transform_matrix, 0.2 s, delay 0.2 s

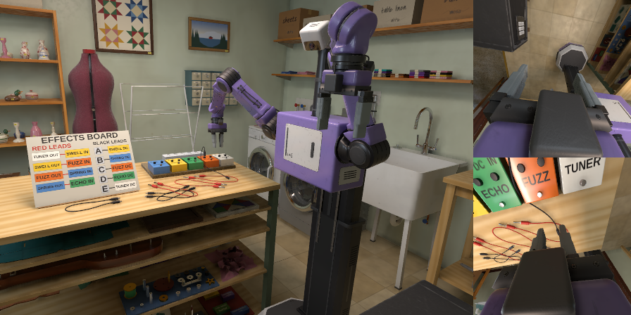R 149 -654 1020, 1 12 -99, -100 6 0, 30. L 383 394 1304, 0 0 -100, 0 -100 0, 94. Base. Camera 924 868 1413, -49 -83 -26, -86 50 3
right matrix: -0.059 -0.998 0.010 0.149 -0.992 0.059 0.115 -0.654 -0.116 -0.004 -0.993 1.020; gripper: 0.030
left matrix: 1.000 0.000 0.000 0.383 0.000 -1.000 -0.001 0.394 0.000 0.001 -1.000 1.304; gripper: 0.094
base: 0.000 0.000 0.000

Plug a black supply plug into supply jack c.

right matrix: -0.071 -0.996 0.059 0.140 -0.797 0.092 0.597 -0.603 -0.600 -0.005 -0.800 0.961
left matrix: 1.000 0.001 -0.001 0.383 0.001 -1.000 0.000 0.394 -0.001 0.000 -1.000 1.304
